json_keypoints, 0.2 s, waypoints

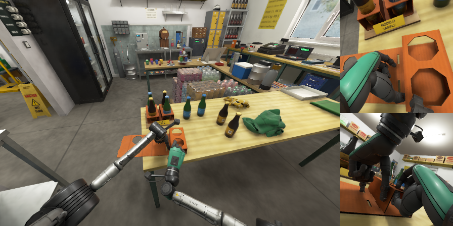R 493 -42 52, 86 -12 -50, 46 -26 85, 0, tips 17 39 106, 19 56 104, 6 45 62, -10 43 56, -22 42 51. L 532 0 27, -10 -32 -94, -90 -37 22, 49, tips 11 -4 125, 15 -92 126, 6 -44 73, -10 -41 65, -21 -39 59. Base. Camera 103 -3 593, 79 -3 -61, -4 -100 0
{"right": {"points": [389.7, -27.9, 112.2, 487.9, -39.5, 43.5, 497.1, -44.8, 60.4], "thumb": [16.6, 38.9, 106.2], "index": [19.1, 55.8, 104.3], "middle": [6.3, 45.4, 62.4], "ring": [-10.0, 43.2, 55.5], "little": [-21.9, 41.8, 51.1]}, "left": {"points": [544.0, 38.0, 140.1, 501.1, -13.2, 34.7, 562.9, 12.4, 19.5], "thumb": [11.3, -4.1, 124.8], "index": [15.5, -91.5, 125.6], "middle": [6.4, -43.6, 73.2], "ring": [-9.8, -40.7, 65.0], "little": [-21.4, -39.1, 58.7]}, "base": [0.0, 0.0, 0.000]}

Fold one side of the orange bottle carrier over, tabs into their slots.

{"right": {"points": [390.5, -26.7, 103.5, 487.9, -37.5, 33.5, 497.3, -42.8, 50.4], "thumb": [21.7, 60.2, 86.1], "index": [20.0, 46.9, 104.0], "middle": [6.3, 44.5, 63.3], "ring": [-10.1, 43.5, 55.2], "little": [-21.1, 40.8, 51.2]}, "left": {"points": [545.3, 37.7, 136.0, 499.9, -14.5, 31.8, 563.1, 12.0, 14.9], "thumb": [14.9, -2.3, 124.9], "index": [15.1, -91.3, 125.6], "middle": [6.4, -43.6, 72.2], "ring": [-9.9, -40.8, 64.2], "little": [-21.1, -39.1, 58.8]}, "base": [0.0, 0.2, 0.000]}
